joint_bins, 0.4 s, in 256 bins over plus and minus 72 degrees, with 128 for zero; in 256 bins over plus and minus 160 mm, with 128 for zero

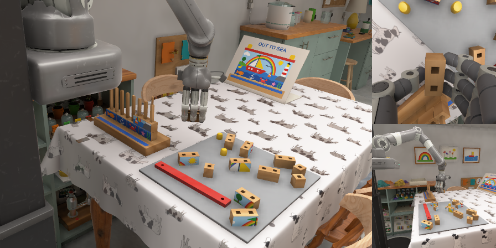R joints -36 60 -36 105 46 43 92, 571 56 136, -2 -2 -100, -75 -66 3, 25, tips 0 -25 175, 30 23 177, 0 23 178, -30 23 178. Torso joints 936. Base. Camera -275 -646 612, 68 59 -43, 68 -73 8

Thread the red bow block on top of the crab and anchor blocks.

125 116 138 131 109 121 91 16 128 127 129 128 128 129 128 129 129 128 129 128 128 128 128 128
